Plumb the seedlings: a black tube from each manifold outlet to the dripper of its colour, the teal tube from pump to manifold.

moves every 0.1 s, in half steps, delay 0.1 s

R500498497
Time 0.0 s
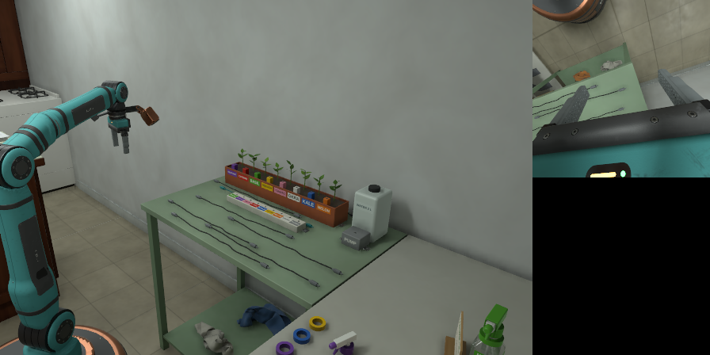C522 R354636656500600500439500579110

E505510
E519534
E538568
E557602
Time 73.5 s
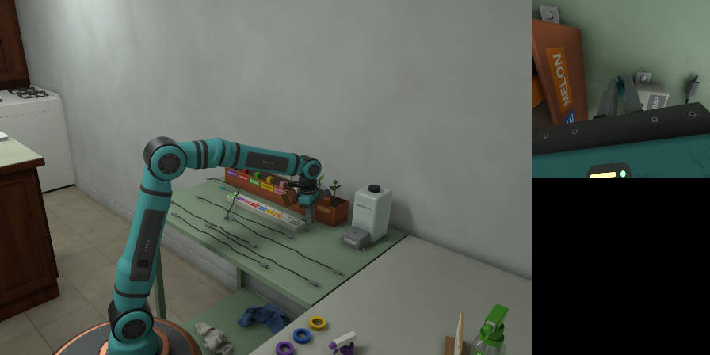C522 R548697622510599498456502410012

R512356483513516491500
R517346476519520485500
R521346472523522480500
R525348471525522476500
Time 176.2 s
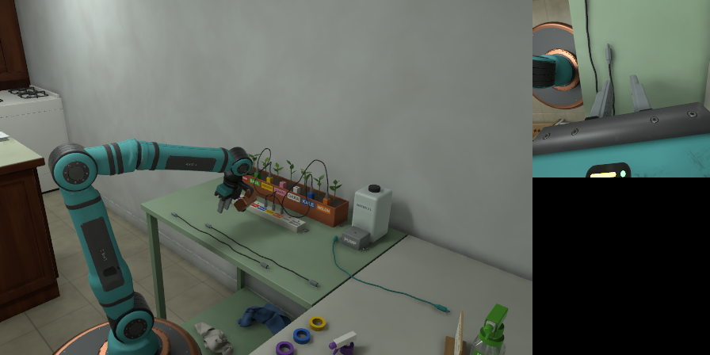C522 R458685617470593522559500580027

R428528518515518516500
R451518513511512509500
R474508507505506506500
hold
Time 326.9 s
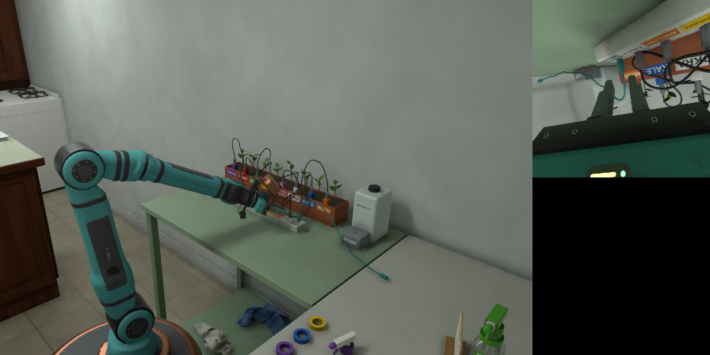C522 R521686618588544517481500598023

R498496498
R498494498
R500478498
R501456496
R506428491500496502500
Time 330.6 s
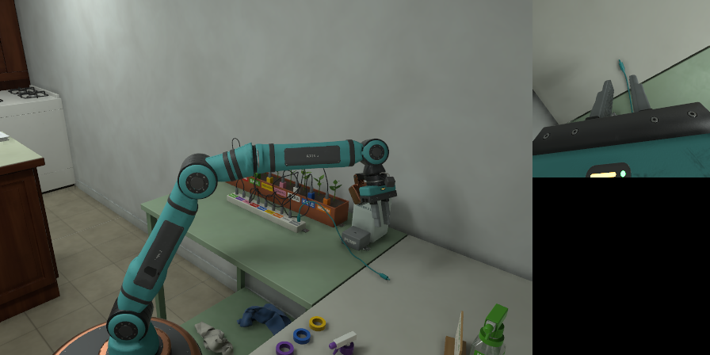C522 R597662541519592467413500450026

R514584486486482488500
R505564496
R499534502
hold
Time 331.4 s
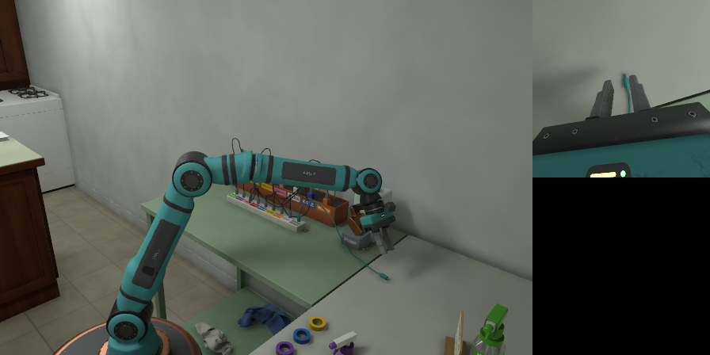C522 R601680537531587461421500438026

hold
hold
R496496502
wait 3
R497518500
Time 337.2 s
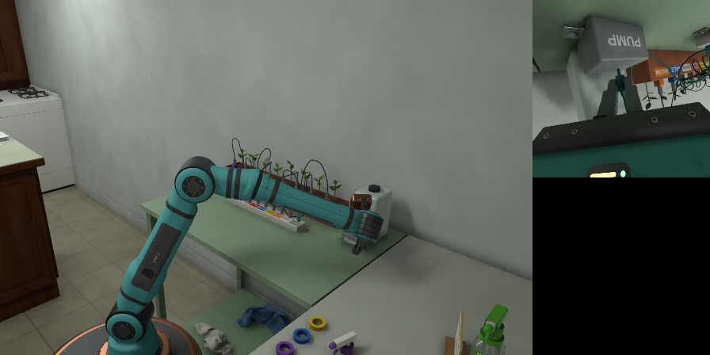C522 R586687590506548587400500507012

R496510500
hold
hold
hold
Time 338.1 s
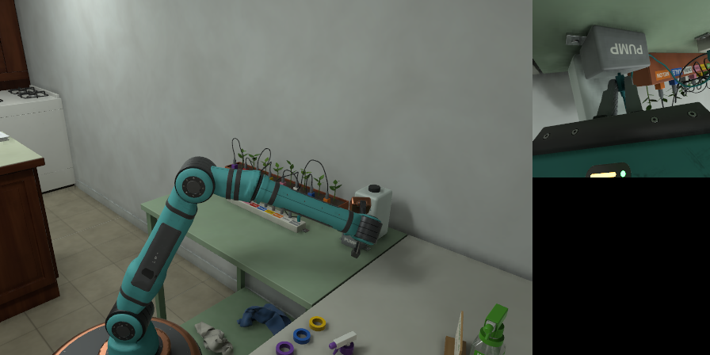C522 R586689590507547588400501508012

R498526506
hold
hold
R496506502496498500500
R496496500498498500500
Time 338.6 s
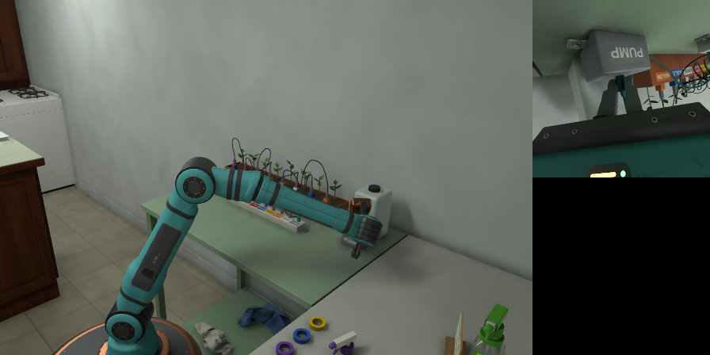C522 R586690590507548588400500508012

R496492500
R496492500500500500500
hold
hold
R496494500502500500512
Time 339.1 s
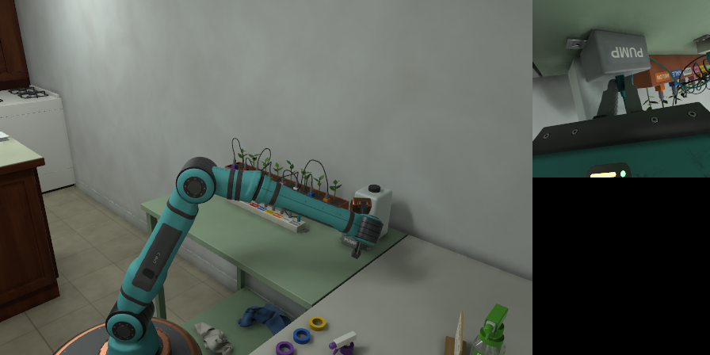C522 R586690590506549587400500507012

R496494498
R497488486
R496478472
R495450452500504500500
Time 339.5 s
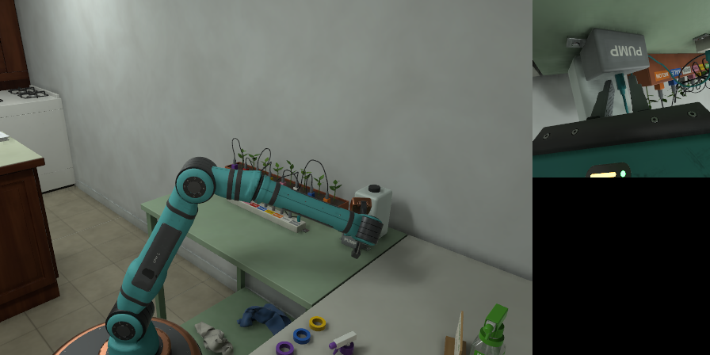C522 R586689589506548588400500507024

R486430447500506500500
R453422465500512500500
R412430500502516500500
R377448531502520500500
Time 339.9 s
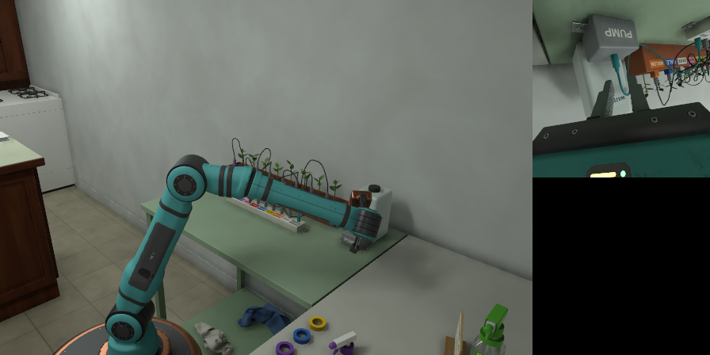C522 R581678581510548587401500512024

R361464549502522498509
R359480556502524500500
R357484558502526500510
R357488555502526500500
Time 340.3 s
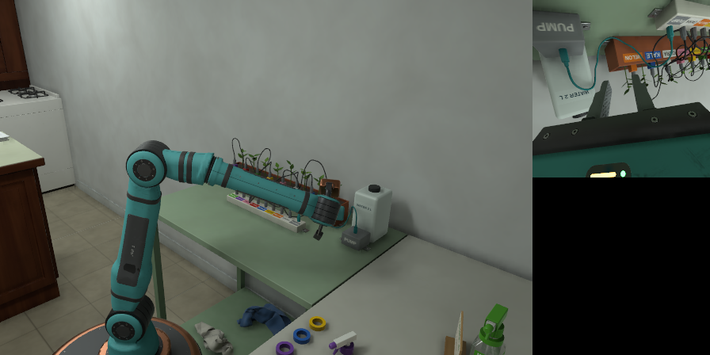C522 R557672590523546586403500526042

R357488558501526498510
R359490558504526499500
R358490559504526499509
R357490558502526499500
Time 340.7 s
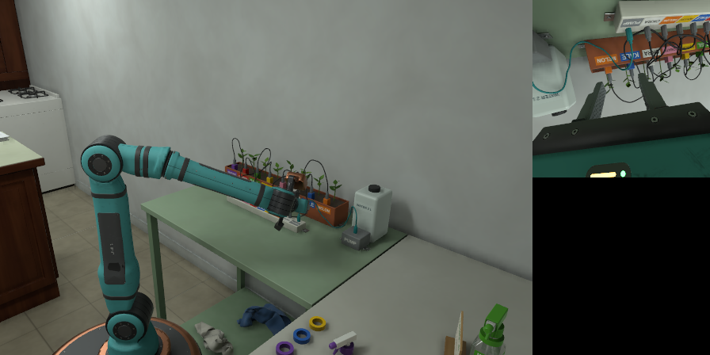C522 R531670601538544582409500542061

R357490558502526499509
R357492559502526499500
R360492558502524499509
R370492554502520499500
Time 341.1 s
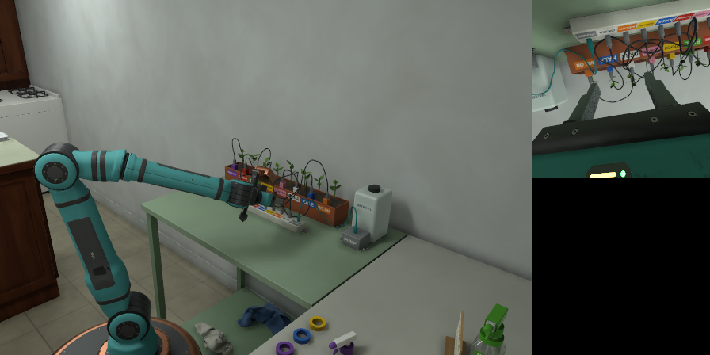C522 R506669612551543575418500557079

R380494549502518499500
R393496544502516499500
R403496540502512499500
R417494535502510499500
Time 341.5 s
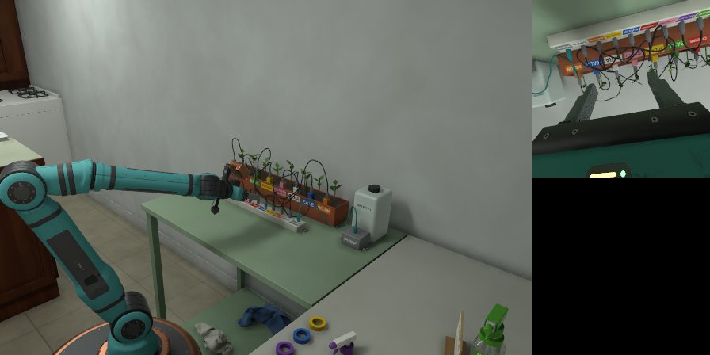C522 R484668621560541568425500566079

R432496529
R448494523500506500500
R468496513
R484498507
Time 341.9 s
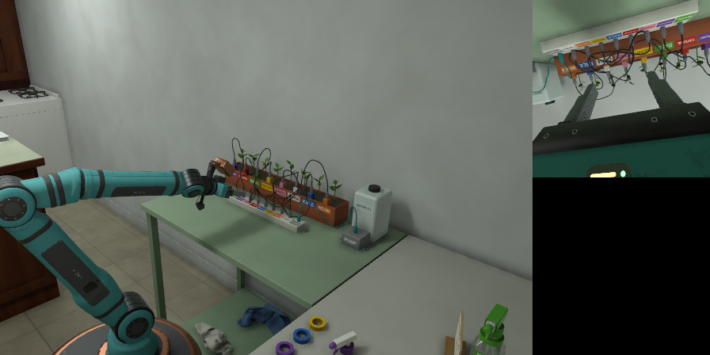C522 R473668626564541565428500570079

hold
hold
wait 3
R500500500
R501502499
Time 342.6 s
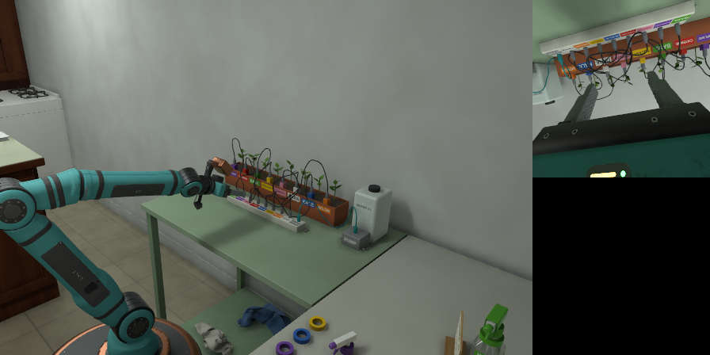C522 R472668626564541565428500570079

hold
hold
hold
hold
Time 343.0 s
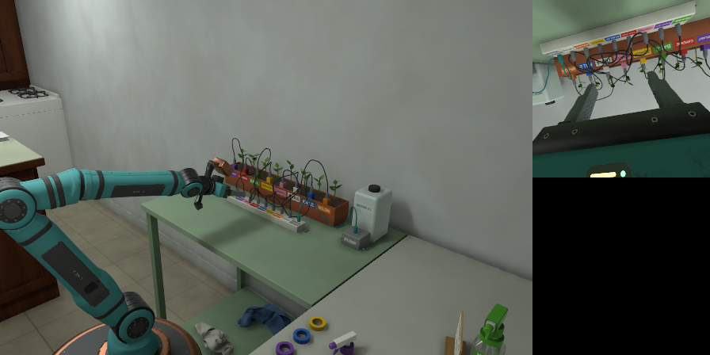C522 R472668626564541565428500570079

hold
hold
hold
hold
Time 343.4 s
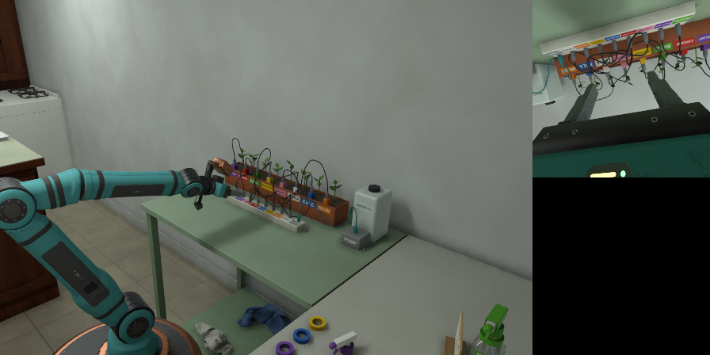C522 R472668626564541565428500570079

hold
hold
hold
hold
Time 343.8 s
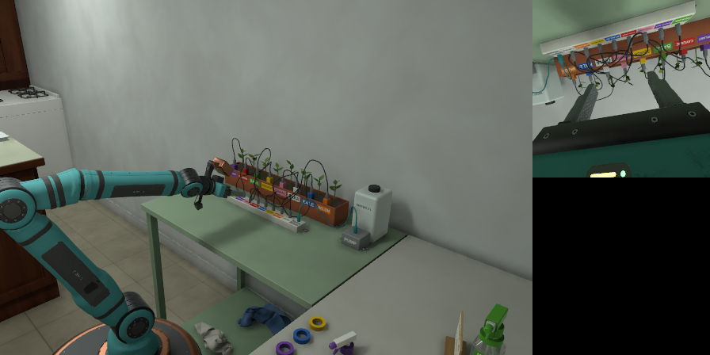C522 R472668626564541565428500570079

done
